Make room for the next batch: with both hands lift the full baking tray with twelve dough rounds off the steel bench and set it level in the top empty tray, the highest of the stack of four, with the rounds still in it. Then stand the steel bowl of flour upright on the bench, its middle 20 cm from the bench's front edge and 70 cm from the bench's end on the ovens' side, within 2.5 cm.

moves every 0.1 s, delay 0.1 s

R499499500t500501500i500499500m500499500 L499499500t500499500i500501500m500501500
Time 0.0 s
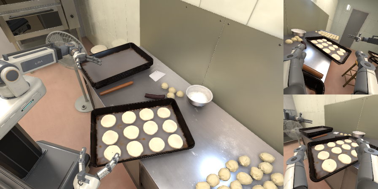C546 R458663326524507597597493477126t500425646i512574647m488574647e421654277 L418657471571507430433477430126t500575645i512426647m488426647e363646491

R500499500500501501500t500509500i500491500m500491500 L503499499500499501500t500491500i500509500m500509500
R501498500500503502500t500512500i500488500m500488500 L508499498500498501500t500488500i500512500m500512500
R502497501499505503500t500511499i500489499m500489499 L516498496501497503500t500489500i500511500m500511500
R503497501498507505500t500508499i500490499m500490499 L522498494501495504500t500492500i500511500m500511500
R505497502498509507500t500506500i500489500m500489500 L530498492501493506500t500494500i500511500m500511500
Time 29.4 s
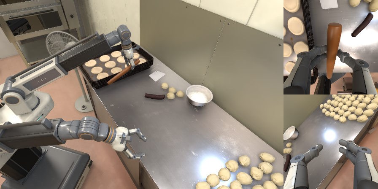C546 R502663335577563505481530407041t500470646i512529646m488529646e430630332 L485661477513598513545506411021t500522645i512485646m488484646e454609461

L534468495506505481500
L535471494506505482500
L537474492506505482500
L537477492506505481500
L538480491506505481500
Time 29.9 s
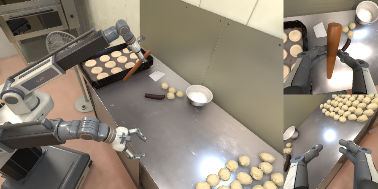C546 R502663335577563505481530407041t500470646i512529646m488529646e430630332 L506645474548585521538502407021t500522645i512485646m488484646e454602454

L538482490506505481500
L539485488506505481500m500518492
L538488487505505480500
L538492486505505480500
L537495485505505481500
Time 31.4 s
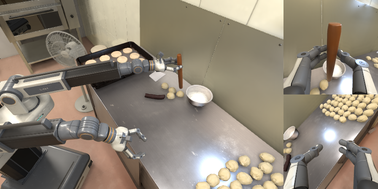C546 R502663335577563505481530407041t500470646i512529646m488529646e430630332 L556643447599501514514500401021t500522645i512485646m488484646e471646435

L501508484502502488500t500483494i500512496m500514495
L500506487502501490500t500481492i500514494m500516493
L499504490501501493500t500478491i500516494m500518493
L498502493501501495500
L498499496
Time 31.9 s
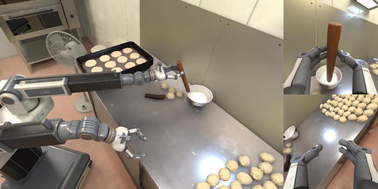C546 R502663335577563505481530407041t500470646i512529646m488529646e430630332 L557647441598484511511500401021t500523645i512485646m488484646e472656432

hold
L499498499500500499500
hold
hold
L498501500500500498500
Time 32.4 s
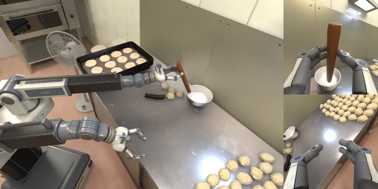C546 R502663335577563505481530407041t500470646i512529646m488529646e430630332 L557647440598481510511500401021t500522645i512485646m488484646e472658431

L497505500500500496500
L496510501501500493500
L494513501501500491500
L492520501501500490500
L492524500501500492500
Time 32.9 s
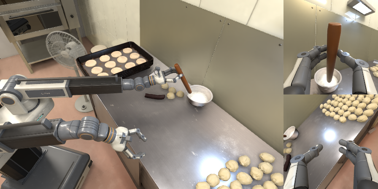C546 R502663335577563505481530407041t500470646i512529646m488529646e430630332 L556651440596472510510500401021t500522645i512485646m488484646e472666432

L497520500501500498500
L502511500500500504500
L503503500499500507500
L502501499499500506500
L501501495
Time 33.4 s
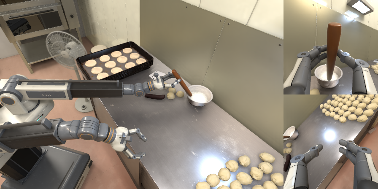C546 R502663335577563505481530407041t500470646i512529646m488529646e430630332 L555660440595471510510500401021t500522645i512485646m488484646e472674432

L501502490500501501500
L501503486
L500504484500502500500
L500504482500503500500
L499503480500503501500
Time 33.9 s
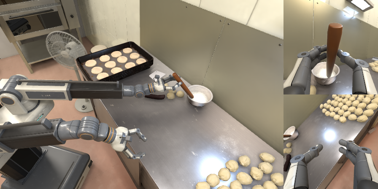C546 R502663335577563505481530407041t500470646i512529646m488529646e430630332 L556662435596474509509500400021t500522645i512486646m488484646e472675428

L500502476500503501500
L501500474499503501500i500514494m500519491
L504496475499504504500
L505491475499504508500
L505488473499504512500
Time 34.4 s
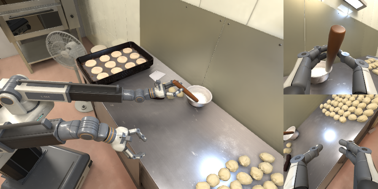C546 R502663335577563505481530407041t500470646i512529646m488529646e430630332 L557664424597476504504500400020t500522645i512487646m488483646e473675421

L501488470499504513500i500511496m500520491
L493491469499504509500
L485495469500504504500t500482493i500510497m500518492
L480497470500504500500t500484495i500509497m500516494
L478498470500505499500t500486495i500507497m500515494
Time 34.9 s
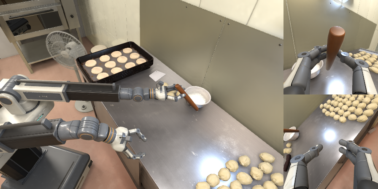C546 R502663335577563505481530407041t500470646i512529646m488529646e430630332 L556661409600492498498500400020t500522644i512487646m488483646e470664412

L477498471500504500500t500485495i500508497m500516494
L477498472500504500500t500483493i500510496m500517493
L477498473500504499500t500480492i500512495m500519492
L478499475500504499500t500479492i500513495m500520492
L479498476500503500500
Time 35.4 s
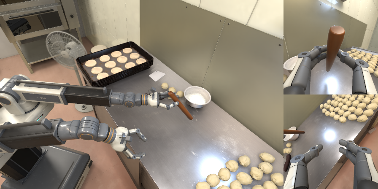C546 R502663335577563505481530407041t500470646i512529646m488529646e430630332 L544661394599491490490500401020t500522645i512487646m488483646e457664402

L480498479500503500500
L481498481500503500500
L483498483500503500500
L485498484
L486498485500502499500
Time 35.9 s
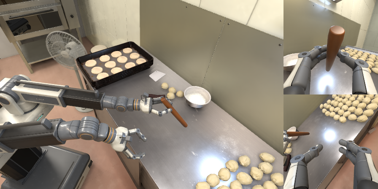C546 R502663335577563505481530407041t500470646i512529646m488529646e430630332 L535661384598492485485500401019t500522645i512487646m488483646e448664396

L487498488500502499500
L491497491500502500500
L500495496500501500500
L509491501
L513484504500499500500
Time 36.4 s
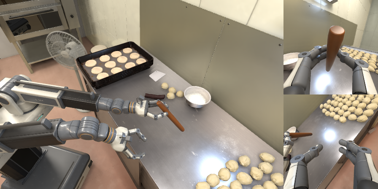C546 R502663335577563505481530407041t500470646i512529646m488529646e430630332 L531660379598492482482500402019t500522645i512487646m488483646e446663394

L513477504
L507472503
L502472502
L499476501
L499482500500500499500
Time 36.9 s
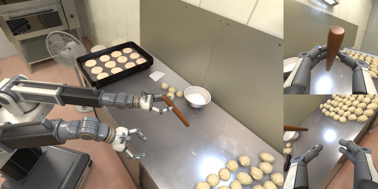C546 R502663335577563505481530407041t500470646i512529646m488529646e430630332 L536650381598492483483500401019t500522645i512487646m488483646e451655395

L499490500
hold
hold
L502498505500499500500
L505499511500498500500
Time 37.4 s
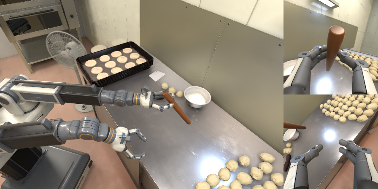C546 R502663335577563505481530407041t500470646i512529646m488529646e430630332 L536645381598491483483500401019t500522645i512487646m488483646e451651395

L508499517500497499500
L511499521500497499500
L514499527500496499500
L516500534500495500500
L518501540500494500500
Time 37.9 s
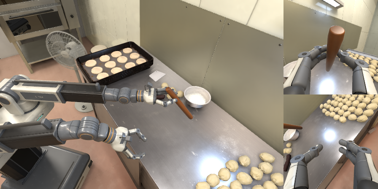C546 R502663335577563505481530407041t500470646i512529646m488529646e430630332 L542646391599491489489500401019t500522645i512487646m488483646e457652402

L520501545500494499500
L521501549500493499500
L520501552500493499500
L518501552500493499500
L516503550500494500500
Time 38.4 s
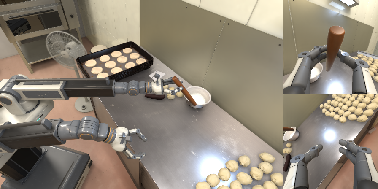C546 R502663335577563505481530407041t500470646i512529646m488529646e430630332 L553648415599490500500500400019t500522645i512487646m488483646e468654417

L513509544500495502500
L510516536499496503500
L506523522499497504500
L502524511500498505500
L500521503500499505500
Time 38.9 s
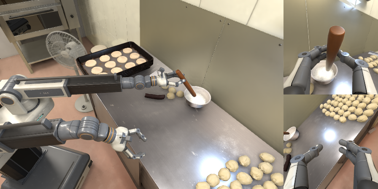C546 R502663335577563505481530407041t500470646i512529646m488529646e430630332 L560656433600495507507500400019t500522645i512487646m488483646e473659427

L499517501500500504500
L499511496
L499506492500501499500
L499504489500501497500
L499505488500502497500
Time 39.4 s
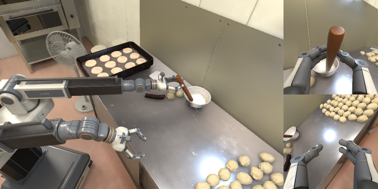C546 R502663335577563505481530407041t500470646i512529646m488529646e430630332 L560663432600499507507500400019t500522645i512487646m488483646e473662426

L499504487500502497500
L499504486500502496500
L498503484500502496500
L498503483500502497500
L498503481500502497500
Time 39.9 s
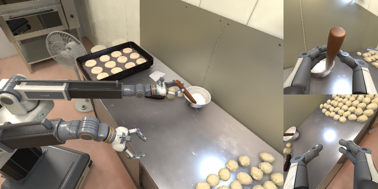C546 R502663335577563505481530407041t500470646i512529646m488529646e430630332 L559667425600492504504500400019t500522645i512487646m488483646e473669421

L499503480500503497500
L499501479
L499498478500503500500i500510496m500521491
L500496477499503502500
L500494478499504504500
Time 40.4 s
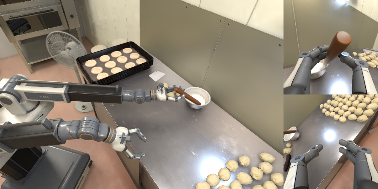C546 R502663335577563505481530407041t500470646i512529646m488529646e430630332 L559668415599490500500501400019t500522645i512489646m488483646e473671414

L500493479499503505500
L499493480500503505500
L499493480500503505500
L498494482499503504500
L496495483499503503500t500479491i500508497
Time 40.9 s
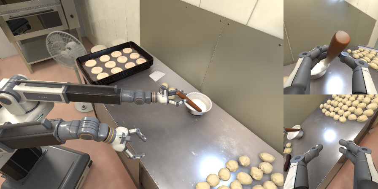C546 R502663335577563505481530407041t500470646i512529646m488529646e430630332 L560666405600498495495501400019t500522645i512489646m488483646e473664409

L494496484
L493497485500502501500
L494498486
L496499490499501500500
hold
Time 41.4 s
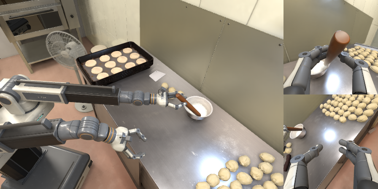C546 R502663335577563505481530407041t500470646i512529646m488529646e430630332 L557665399600500493493500400019t500522645i512489646m488483646e471663406

hold
hold
hold
hold
R499498495500501500500 L500496495500501502500
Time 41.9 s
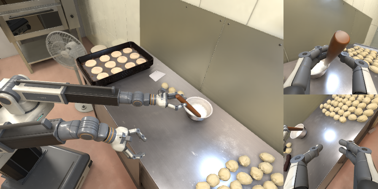C546 R502663335577563505481530407041t500470646i512529646m488529646e430630332 L557665398600500492492500400019t500522645i512489646m488483646e471663405

R498498490500502500500 L501494491500501503500
R498498485500502500500 L502493487500502504500
R498498482500502500500 L502493486500502505500
R498498478500503500500 L501494486500503504500
R497499475500504500500 L500497485499503502500
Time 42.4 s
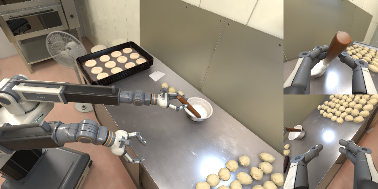C546 R501663328577563502478530407041t500470646i512529646m488529646e429630327 L559663394599506491491501400019t500522645i512489646m488482646e472658402

R497499472500504499500 L498499485499504501500
R497499472499504499500 L497500486499505501500
R497498471499505500500 L497500486500506501500
R497498472500505500500 L497500486500507501500
R497498473500504500500 L496500486499508501500
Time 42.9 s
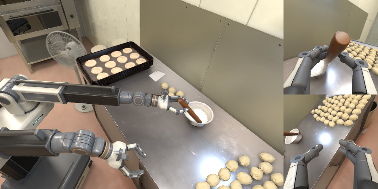C546 R500663315578563496472530409041t500470646i512529646m488529646e428630320 L558664388598508485485500401019t500522645i512489646m488482646e472658400

R496499474500504500500 L494499486499509501500
R496499477500503500500 L493498487499511501500
R497499480500503500500 L491497488500512501500
R497498485500502500500 L489496488500513501500
R497498489500502500500 L488496488500514501500
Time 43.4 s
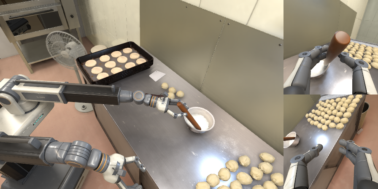C546 R499663303577563492466530411041t500470646i512529646m488529646e427630312 L555665381595510469469500405019t500522645i512489646m488482646e472658403

R498498494 L486495488500515501500
L485496489500515502500
L484496489500515502500i500507497m500522490
L484496490500515502500
L483496490501515502500
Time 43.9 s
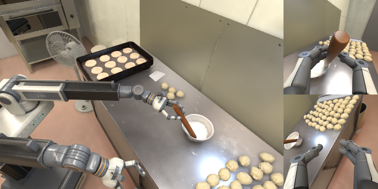C546 R499663300577563491464530411041t500470646i512529646m488529646e427630310 L548664375584512447446500416019t500522645i512489646m488483646e471656409

L482496491501515502500
L482497492501514502500
L483497493501513501500
L485497494501511501500
L487497496501510501500
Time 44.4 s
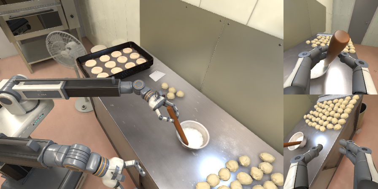C546 R499663300577563491465530411041t500470646i512529646m488529646e427630310 L539663370568516429428500431019t500522645i512489646m488483645e472653414

L489497497501508501500
L492496498500506501500
L498493501500502501500
L504487505500497501500
L506478506500494500500
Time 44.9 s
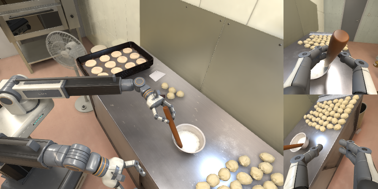C546 R499663300577563491465530411041t500470646i512529646m488529646e427630310 L535661369560518422421500439019t500522645i512488646m488483645e473650417

L505470505500494500500
L503467502500495500500
L501468501
L499475500500498500500
L499482501499498499500
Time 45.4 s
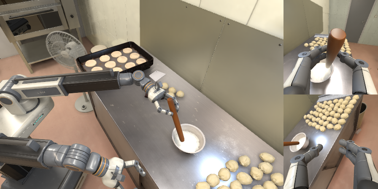C546 R499663300577563491465530411041t500470646i512529646m488529646e427630310 L538649371566518427426500433019t500521644i512488646m488483645e472640416

L499489500
hold
hold
hold
hold
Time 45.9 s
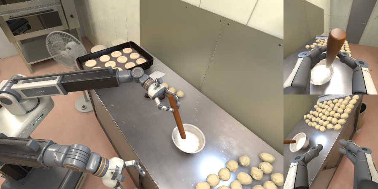C546 R499663300577563491465530411041t500470646i512529646m488529646e427630310 L538644371567517428427500432019t500521644i512488646m488483645e472636415

L493498503501498501500
L487497506502496502500
L482496509503494502500
L480496510503493503500
L478495512503492504500
L476495513503491504500
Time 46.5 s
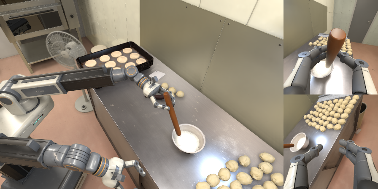C546 R499663300577563491465530411041t500470646i512529646m488529646e427630310 L531644375572523435433500426019t500521644i512488646m488483645e460633415

L475496515504490504500
L473496516504490505500
L471495519504489506500
L469496522504487507500
L468497524504486508500
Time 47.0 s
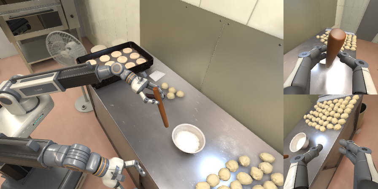C546 R499663300577563491465530411041t500470646i512529646m488529646e427630310 L520643383580532449446500416019t500521644i512488646m488483645e446628415

L467498526504485508500
L466499530504484509500
L466499533503484509500
L466501535503484510500
L466502537502483511500
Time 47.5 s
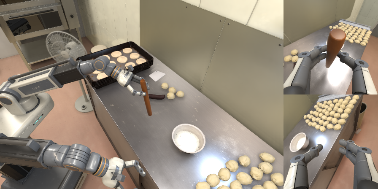C546 R499663300577563491465530411041t500470646i512529646m488529646e427630310 L502643400584549476473500404019t500521644i512488646m488483645e425621415

L466503540502483511500
L467505542501483511500
L468507544501483510500
L468508545500484510500
L468510545499485510500
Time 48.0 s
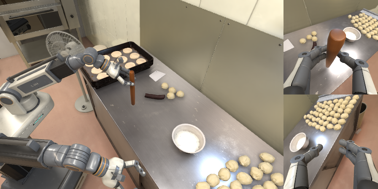C546 R499663300577563491465530411041t500470646i512529646m488529646e427630310 L485646422577564502503500400019t500521644i512488646m488483645e414617421

L469511545499485510500
L470512545499485510500
L470512545498486509500
L470513546498486509500
L470514545497487509500
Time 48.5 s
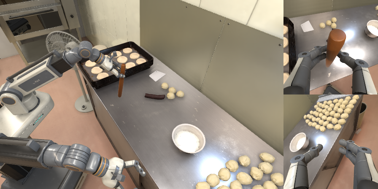C546 R499663300577563491465530411041t500470646i512529646m488529646e427630310 L471653444564575517526500403019t500521644i512488646m488483645e409617430

L471516544496487510500
L472519541495488512500
L478525532494491515500
L486529522492494516500
L501531518491497517500
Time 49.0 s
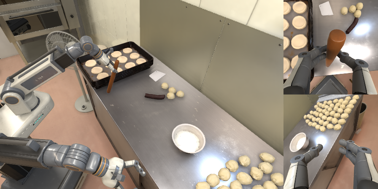C546 R499663300577563491465530411041t500470646i512529646m488529646e427630310 L457663465544587522545500411019t500521644i512488646m488483645e408620444

L514531518491498517500
L524531519492499516500
L526532518492500514500
L524533516493500513500
L520533514494500512500t500485494i500505498m500518493
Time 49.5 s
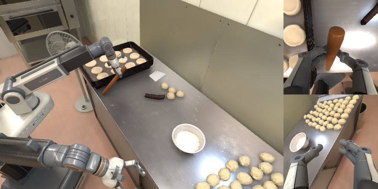C546 R499663300577563491465530411041t500470646i512529646m488529646e427630310 L465682475514599508548500412019t500521644i512487646m488483645e436629462

L516531511494500510500t500487495i500504498m500517493
L512530509495500509500i500505498m500517494
L508528506495500508500m500516494
L506525505496500507500i500506498
L504522504497500505500
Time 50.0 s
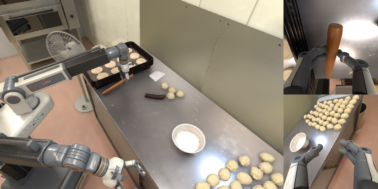C546 R499663300577563491465530411041t500470646i512529646m488529646e427630310 L472698480496600498548500412020t500522644i512486647m488483645e452641472

L502519503497500505500i500507497
L501516501497500504500
L500513501498500503500
L499509500499500502500
L499505500
